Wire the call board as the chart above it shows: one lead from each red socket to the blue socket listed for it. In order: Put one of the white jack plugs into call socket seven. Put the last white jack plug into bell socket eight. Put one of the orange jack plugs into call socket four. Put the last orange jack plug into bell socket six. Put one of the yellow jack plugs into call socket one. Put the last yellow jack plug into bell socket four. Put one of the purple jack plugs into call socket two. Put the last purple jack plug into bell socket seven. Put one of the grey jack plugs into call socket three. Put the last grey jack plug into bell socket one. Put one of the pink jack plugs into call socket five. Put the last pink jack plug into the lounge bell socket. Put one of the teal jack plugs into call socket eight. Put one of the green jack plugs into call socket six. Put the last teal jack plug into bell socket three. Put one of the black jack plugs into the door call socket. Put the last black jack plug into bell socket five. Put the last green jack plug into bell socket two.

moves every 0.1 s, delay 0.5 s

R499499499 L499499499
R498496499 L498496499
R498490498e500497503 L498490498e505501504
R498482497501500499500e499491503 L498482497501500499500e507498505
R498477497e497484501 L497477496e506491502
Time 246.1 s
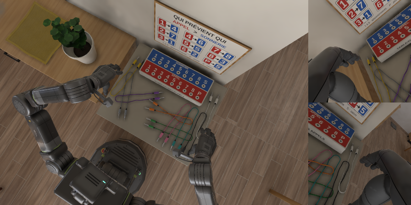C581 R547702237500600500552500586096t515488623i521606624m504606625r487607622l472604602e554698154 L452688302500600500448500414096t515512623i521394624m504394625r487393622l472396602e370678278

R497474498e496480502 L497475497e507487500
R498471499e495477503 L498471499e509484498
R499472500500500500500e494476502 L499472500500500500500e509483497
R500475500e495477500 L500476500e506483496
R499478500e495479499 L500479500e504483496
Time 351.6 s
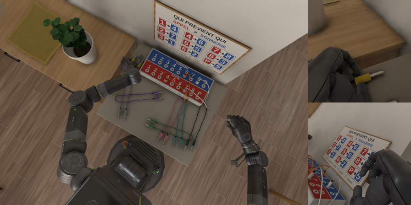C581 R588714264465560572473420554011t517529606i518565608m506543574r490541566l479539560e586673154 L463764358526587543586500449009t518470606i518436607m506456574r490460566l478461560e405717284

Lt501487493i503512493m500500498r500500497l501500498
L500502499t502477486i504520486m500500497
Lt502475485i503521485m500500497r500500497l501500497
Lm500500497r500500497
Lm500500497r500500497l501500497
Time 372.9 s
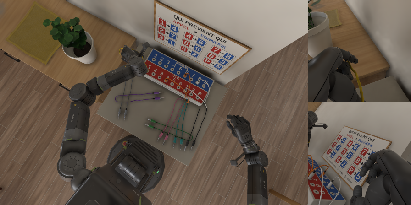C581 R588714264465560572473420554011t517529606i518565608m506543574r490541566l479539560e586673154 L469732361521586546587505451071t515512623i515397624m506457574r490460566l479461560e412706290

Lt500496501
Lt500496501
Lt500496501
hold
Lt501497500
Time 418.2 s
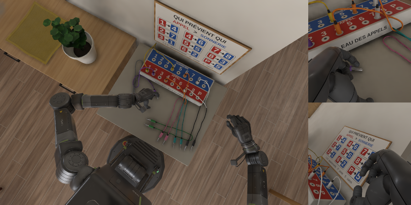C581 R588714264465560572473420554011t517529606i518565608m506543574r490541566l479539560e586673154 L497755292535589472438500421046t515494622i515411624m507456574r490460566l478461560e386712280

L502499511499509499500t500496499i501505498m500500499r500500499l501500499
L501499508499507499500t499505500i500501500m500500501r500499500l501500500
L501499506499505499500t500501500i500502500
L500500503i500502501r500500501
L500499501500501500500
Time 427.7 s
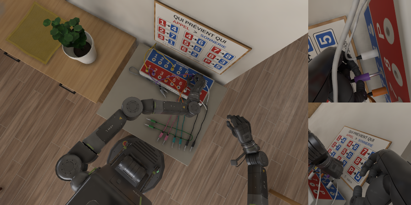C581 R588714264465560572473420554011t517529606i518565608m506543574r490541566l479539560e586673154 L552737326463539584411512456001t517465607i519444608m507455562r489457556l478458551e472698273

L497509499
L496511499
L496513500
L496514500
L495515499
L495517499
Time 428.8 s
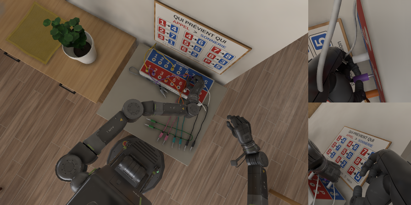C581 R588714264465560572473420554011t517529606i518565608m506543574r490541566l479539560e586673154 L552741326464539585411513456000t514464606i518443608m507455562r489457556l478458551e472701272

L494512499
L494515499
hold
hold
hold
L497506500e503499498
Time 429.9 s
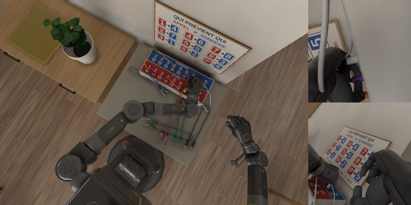C581 R588714264465560572473420554011t517529606i518565608m506543574r490541566l479539560e586673154 L552744326465540585411514456000t513464606i518442609m507455562r489457556l478458551e472702271

L498501500t502508501i499492500m499499509
Lt500503499i499495500m499498508r500500502
Lt500500499m499498506r500500501l500500501
L498500500i500499500m500498503
L499495498i500501500
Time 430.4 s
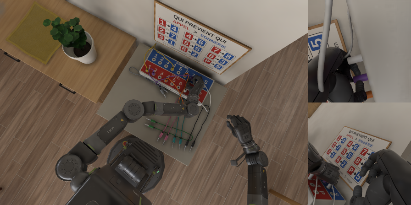C581 R588714264465560572473420554011t517529606i518565608m506543574r490541566l479539560e586673154 L552744326464540584411512456004t517467607i518439607m507457568r490460562l479460555e473701271

L500488496m500499501
L501482494i500502500
L501478493i500502500m500500499
L501480493i500502500m500500498
L501485494
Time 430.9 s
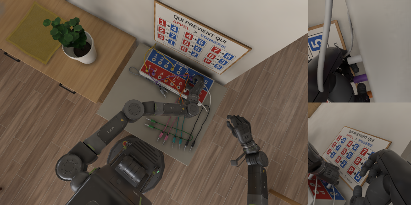C581 R588714264465560572473420554011t517529606i518565608m506543574r490541566l479539560e586673154 L552744326464540584411512456013t518472606i517432607m506456578r490460566l479461559e473701271

L500491497m500501498
Lm500501498
hold
hold
L499490494
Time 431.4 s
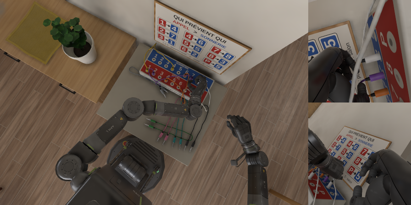C581 R588714264465560572473420554011t517529606i518565608m506543574r490541566l479539560e586673154 L553736323464539584411512456012t518471606i517434608m506455577r490460566l479461559e473697272

L499480486499500500500
L492473479496501499500
L482472474492503498500e481484521
L469479473489504497500e470488527
L459490473487505497500e462496527
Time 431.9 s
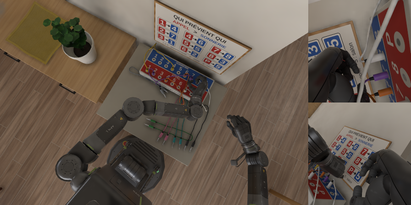C581 R588714264465560572473420554011t517529606i518565608m506543574r490541566l479539560e586673154 L554733322463539584411511456011t518471606i517435608m506456575r490460566l479461559e473696272

L453503476486505498500e456504525
L451512480485505498500e453508522
L453521485485506498500
L455527489485506498500
L460535494486506499500
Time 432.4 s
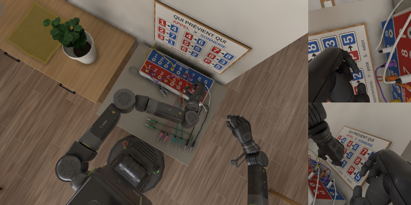C581 R588714264465560572473420554011t517529606i518565608m506543574r490541566l479539560e586673154 L545722309469551581409509460011t518471606i517435608m506456575r490460566l479461559e465690281

L467540499486505499500
L478539504487505499500e464512502
L487536507489505499500e473508500
L495530509491504499500e484506499
L499522508493503499500
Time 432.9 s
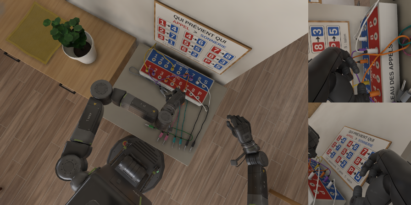C581 R588714264465560572473420554011t517529606i518565608m506543574r490541566l479539560e586673154 L522733299481571567405504469011t518471606i517435608m506456575r490460566l479461559e439695291

L500512504
L499503501
hold
hold
hold
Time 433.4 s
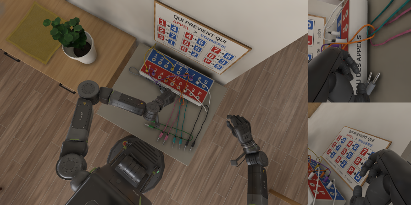C581 R588714264465560572473420554011t517529606i518565608m506543574r490541566l479539560e586673154 L514752301488584553403500477011t518471606i517435608m506456575r490460566l479461559e422701292

hold
L500499499
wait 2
L499498500
hold
L499499500
L498504502
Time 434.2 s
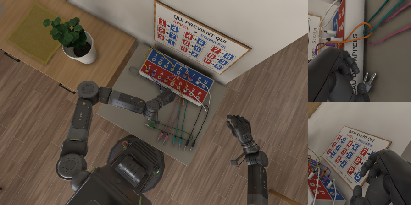C581 R588714264465560572473420554011t517529606i518565608m506543574r490541566l479539560e586673154 L514754302488585552403500478011t518471606i517435608m506456575r490460566l479461559e421702292

L498509505
L497512506
L497514506
L498513504
L499511502
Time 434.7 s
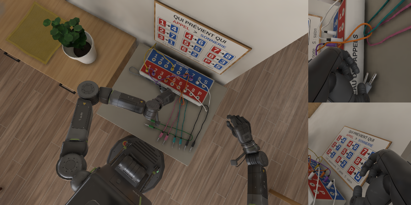C581 R588714264465560572473420554011t517529606i518565608m506543574r490541566l479539560e586673154 L515754302488585552403500478011t518471606i517435608m506456575r490460566l479461559e421702292

L499508500
L499506500
L499502500
hold
Lt500498500i500502500
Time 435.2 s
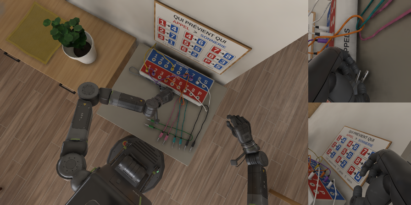C581 R588714264465560572473420554011t517529606i518565608m506543574r490541566l479539560e586673154 L514761305488585552403500478011t518471606i517435608m506456575r490460566l479461559e420705291

L499500500t500495500i500504500
hold
Li500504500
Li500504500
Lt500499500i500504500
Lt500498501i500504501
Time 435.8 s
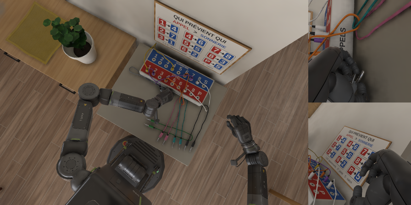C581 R588714264465560572473420554011t517529606i518565608m506543574r490541566l479539560e586673154 L514763305488585552403500478010t517471606i518435607m506457575r490460566l479461559e420706291

Lt500497501i500504501
Lt500497500i500504500
Lt500497500i500505500
Lt500501499i500501499
Lt501499498i501503498m500500498r500500499l500500499
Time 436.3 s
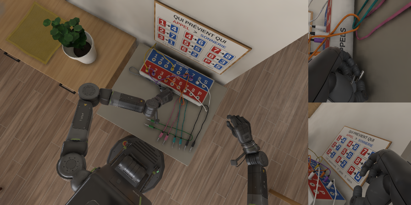C581 R588714264465560572473420554011t517529606i518565608m506543574r490541566l479539560e586673154 L514763305488585552403500478003t517466606i518441607m506457574r490460566l479461559e420706291

Lt501495496i501506496m500500497r500500497l501500497
Lt501494496m500500497
Lt501493497i501506498m500500497r500500497l501499497
Lm500500497r500500497l501500498
Lm500500497l500500498
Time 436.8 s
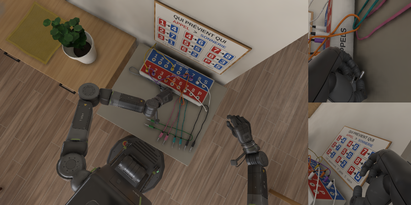C581 R588714264465560572473420554011t517529606i518565608m506543574r490541566l479539560e586673154 L514763305488585552403500478000t517464606i519444608m506457574r490460566l479461559e420706291

Li501506498m500500497r500500497l500500498
Lm500500497l500500498
L498500499
L497499495500503500500i501506497m500500497r500499498l500499498
L496497490500506500500
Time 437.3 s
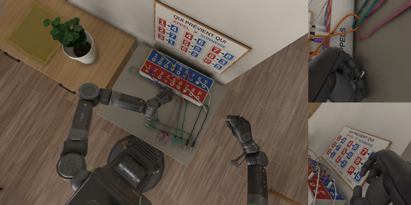C581 R588714264465560572473420554011t517529606i518565608m506543574r490541566l479539560e586673154 L514763305488585552403500478000t518463605i519446607m506456569r490460561l479460555e420706290

L491496486500508500500
L486495485500510500500t500496499i501504498m500499498r500499498l500499499
L481495485500512500500t500498500i500502499r500499499
L478496486500513500500m500499500r500498500l500499500e473488502
L475498488500513500500m500500502
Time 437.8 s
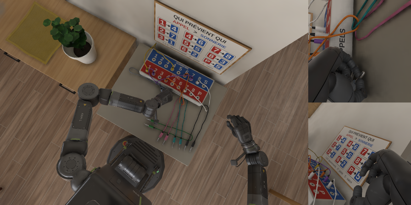C581 R588714264465560572473420554011t517529606i518565608m506543574r490541566l479539560e586673154 L513763304490585552402500480000t518463605i519446607m506456565r490459558l479460552e419706291

L475498489500513500500t501496498r500500501l501500501
L475500489499513500500
L474500490499513500500
L474500491500513500500
L476500491500512500500
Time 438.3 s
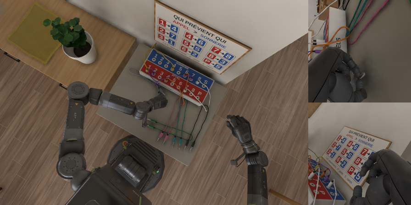C581 R588714264465560572473420554011t517529606i518565608m506543574r490541566l479539560e586673154 L505761296501585553400500501000t517464606i519446607m506455563r490458557l478458551e408703291

L479502491500511500500
L482502492500509500500
L486502492500508500500
L491501493500506500500
L495501495
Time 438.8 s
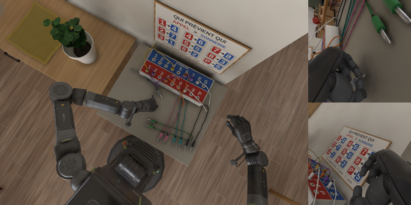C581 R588714264465560572473420554011t517529606i518565608m506543574r490541566l479539560e586673154 L492762291514585551403500525000t517463606i519446607m506456565r490458558l479459552e392696289

hold
hold
hold
Lt500499500i500502500
Lt500501500i500501500
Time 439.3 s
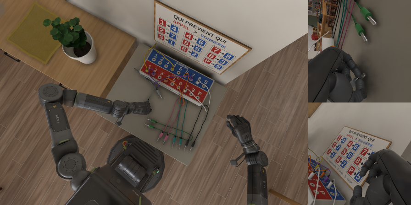C581 R588714264465560572473420554011t517529606i518565608m506543574r490541566l479539560e586673154 L485763287521585549408500539000t517463606i519446607m506456565r490458558l479459552e382692286

Li500499500
Lt501501500i500498500
Lt501502500i500497500
Lt500503500i499496500
Lt500507501i499490500m500501503r500500502l500501502
Li499491500m500500506l500501504
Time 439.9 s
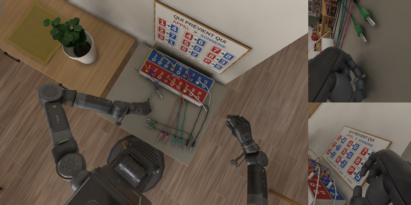C581 R588714264465560572473420554011t517529606i518565608m506543574r490541566l479539560e586673154 L485763286521585549408500539000t517464606i519446608m506456565r490458558l479459552e382692286

Lt500503500i499495500m500501507r500502506l500501503
Lm500500506r500501505
L499497500r500501505l500500502
L499493500
L499488499t500501500
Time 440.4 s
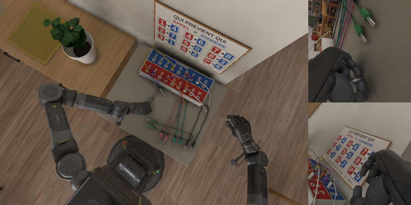C581 R588714264465560572473420554011t517529606i518565608m506543574r490541566l479539560e586673154 L485763286521585549408500539005t517468606i518440608m506456565r490458558l479459553e382692286

L499483499m500500501l500500502
L500482500
L500485499
L500490499l501501501
L499495499
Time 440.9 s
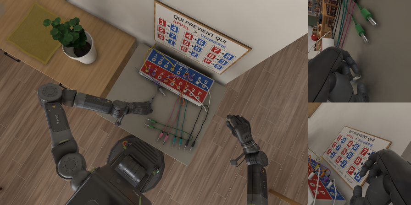C581 R588714264465560572473420554011t517529606i518565608m506543574r490541566l479539560e586673154 L485762287521585549408500539010t517471606i517435608m506456573r490460565l478460557e382691286

hold
hold
hold
L504491501500496500500
L509484504500492500500
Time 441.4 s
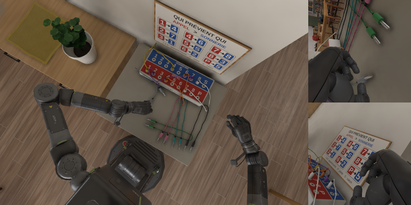C581 R588714264465560572473420554011t517529606i518565608m506543574r490541566l479539560e586673154 L485755286521585549408500539011t517471606i517435608m506457574r490460566l479460559e381688286

L517483507500489500500e520500509
L525486511500486500500e531502513
L531490515500483500500
L535494517500481500500
L535498519500481500500
L533503519501482500500
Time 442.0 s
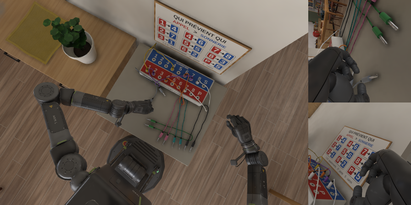C581 R588714264465560572473420554011t517529606i518565608m506543574r490541566l479539560e586673154 L487751287518585550406500534011t517471606i517435608m506456574r491460566l479461559e382688287

L528508518501484500500
L522512516501486500500
L514513512500488500500
L508511508500491499500
L504506505
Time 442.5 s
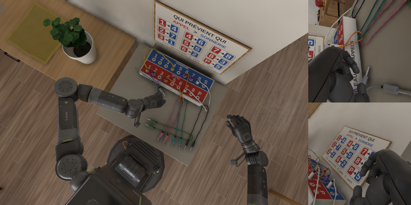C581 R588714264465560572473420554011t517529606i518565608m506543574r490541566l479539560e586673154 L501747295504585552400500507011t517471606i517435608m506456574r491460566l479461559e403692293

L500501501501499500500
hold
L499499499
L499500500
L499504502
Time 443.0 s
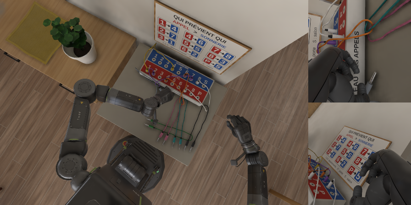C581 R588714264465560572473420554011t517529606i518565608m506543574r490541566l479539560e586673154 L513754304488585551402500478011t517471606i517435608m506456574r491460566l479461559e419699293

L498508504500499500500e501501499
L498512506500498500500e502503499
L498514506500497500500e502505498
L498514503
L499510502
